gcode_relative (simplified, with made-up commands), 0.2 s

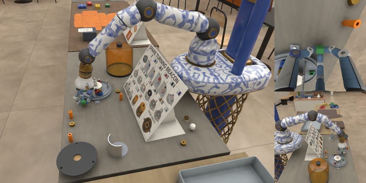R 695 30 31, 19 1 -98, 93 -32 17, 15, tips 0 -20 146, 16 9 146, -7 4 142. Base. Camera 635 894 722, -20 -77 -60, -97 23 4

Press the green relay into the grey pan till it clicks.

G91 G1 X0.2 Y-0.2 Z-2.1 A0.0 B0.0 C0.0 S0.0
